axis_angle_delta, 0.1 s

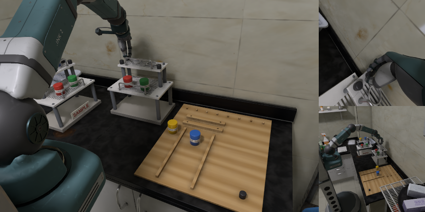R 791 110 244, 0 0 -100, 99 13 0, 12, tips 15 35 123, 24 62 126, 6 62 125. Base. Camera -147 -313 601, 81 24 -53, 25 -97 -6

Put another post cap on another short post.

position: 0.0 0.0 0.0; rotation: -0.81 -0.11 -0.58 0.1; gripper: 1.7; thumb: 0.0 -0.3 0.0; index: 0.0 0.3 0.0; middle: 0.0 0.3 0.0
base: 0.0 0.0 0.0
